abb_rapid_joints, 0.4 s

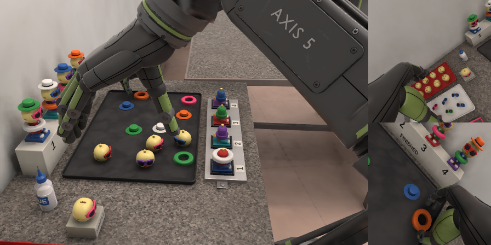R joints 88 49 -112 74 86 -30 15, 614 -315 33, 0 0 -100, 96 27 0, 52, tips 15 13 124, 24 80 125, 6 80 126, -10 40 66, -21 39 59. L joints 88 64 -60 108 72 -89 40, 499 307 302, 0 0 -100, -100 0 0, 96, tips 15 12 123, 21 -106 124, 4 -106 125, -13 -107 122, -28 -104 102. Torso joints 402. Base. Camera 398 653 530, 7 -84 -54, -100 -8 0
T_ROB_R: MoveAbsJ [87.9,49.2,-112.4,73.7,86.2,-30.3,14.8], vmax, fine, tool0;
T_ROB_R: g_MoveTo 52.1;
T_ROB_R: Set_thumb [15.2,13.0,124.3];
T_ROB_R: Set_index [24.0,80.0,125.3];
T_ROB_R: Set_middle [6.0,80.2,125.5];
T_ROB_R: Set_ring [-10.0,40.5,65.8];
T_ROB_R: Set_little [-21.2,38.6,59.3];
T_ROB_L: MoveAbsJ [87.5,63.6,-59.8,108.0,72.4,-89.4,40.0], vmax, fine, tool0;
T_ROB_L: g_MoveTo 96.0;
T_ROB_L: Set_thumb [15.0,12.0,123.1];
T_ROB_L: Set_index [21.1,-105.6,124.2];
T_ROB_L: Set_middle [4.0,-106.2,125.3];
T_ROB_L: Set_ring [-12.6,-106.9,121.5];
T_ROB_L: Set_little [-28.1,-104.4,102.2];
Set_torso [402.1];
Set_base [0.0,0.0,0.0];

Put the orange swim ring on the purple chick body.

T_ROB_R: MoveAbsJ [86.1,48.7,-112.3,72.7,85.3,-28.7,15.1], vmax, fine, tool0;
T_ROB_R: g_MoveTo 42.0;
T_ROB_R: Set_thumb [15.2,18.0,124.3];
T_ROB_R: Set_index [24.0,75.0,125.3];
T_ROB_R: Set_middle [6.0,75.2,125.5];
T_ROB_R: Set_ring [-10.0,40.5,66.0];
T_ROB_R: Set_little [-20.9,38.6,59.3];
T_ROB_L: MoveAbsJ [87.6,63.6,-59.8,108.0,72.5,-89.4,40.0], vmax, fine, tool0;
Set_base [0.0,-0.1,0.0];
